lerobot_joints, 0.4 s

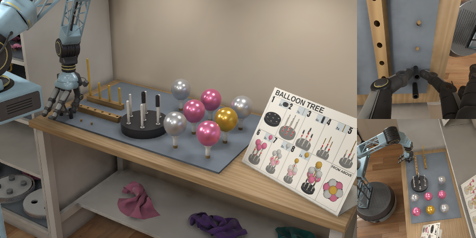R joints -6 59 32 110 -55 32 -114, 550 309 51, -8 -2 -100, -98 -18 8, 14, tips 0 -20 176, 30 124 157, 0 17 178, -30 121 161. Torso joints 611. Camera -535 -1323 910, 67 61 -43, 68 -74 0
{"j1.pos": -6.1, "j2.pos": 59.1, "j3.pos": 31.5, "j4.pos": 110.1, "j5.pos": -54.9, "j6.pos": 32.0, "j7.pos": -114.1, "grip.pos": 9, "thumb_x.pos": 0.0, "thumb_y.pos": -19.9, "thumb_z.pos": 175.7, "index_x.pos": 30.3, "index_y.pos": 124.3, "index_z.pos": 157.1, "middle_x.pos": 0.0, "middle_y.pos": 17.5, "middle_z.pos": 178.4, "ring_x.pos": -30.3, "ring_y.pos": 120.7, "ring_z.pos": 160.5, "t1.pos": 610.8}

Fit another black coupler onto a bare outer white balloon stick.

{"j1.pos": -3.3, "j2.pos": 55.9, "j3.pos": 33.9, "j4.pos": 111.9, "j5.pos": -52.9, "j6.pos": 34.0, "j7.pos": -116.4, "grip.pos": 0, "thumb_x.pos": 0.0, "thumb_y.pos": 0.5, "thumb_z.pos": 166.2, "index_x.pos": 30.3, "index_y.pos": 114.2, "index_z.pos": 164.9, "middle_x.pos": 0.0, "middle_y.pos": -14.8, "middle_z.pos": 161.5, "ring_x.pos": -30.3, "ring_y.pos": 112.5, "ring_z.pos": 166.6, "t1.pos": 610.8}
